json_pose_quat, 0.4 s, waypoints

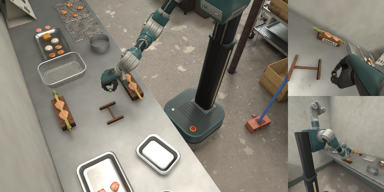R 634 -102 97, -3 -5 -100, 79 -62 1, 6, tips 15 33 125, 15 64 125, 7 44 66, -10 42 59, -22 40 53. Base. Camera 1009 662 1134, -37 -48 -80, -79 62 -1
{"arm": {"position": [0.634, -0.102, 0.097], "rotation": [0.014, 0.899, 0.436, -0.023], "gripper": 0.006, "thumb": [0.015, 0.033, 0.125], "index": [0.015, 0.064, 0.125], "middle": [0.007, 0.044, 0.066], "ring": [-0.010, 0.042, 0.059], "little": [-0.022, 0.040, 0.053]}, "base": [0.000, 0.000, 0.000]}

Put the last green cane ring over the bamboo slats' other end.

{"arm": {"position": [0.577, -0.018, 0.097], "rotation": [0.124, 0.817, 0.531, -0.185], "gripper": 0.000, "thumb": [0.017, 0.039, 0.123], "index": [0.016, 0.058, 0.124], "little": [-0.021, 0.040, 0.053]}}
